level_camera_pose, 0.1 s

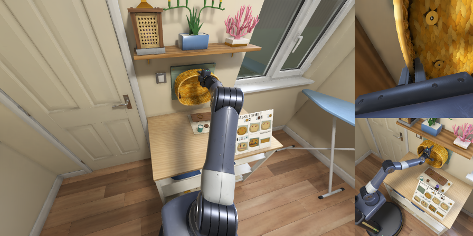R 161 350 869, -30 2 95, 1 100 -1, 8. Base. Head -14 43. Camera 810, 0 68 73, 100 0 0
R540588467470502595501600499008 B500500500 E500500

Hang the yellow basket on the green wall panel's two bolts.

R539588471470501595500600499000 E499500
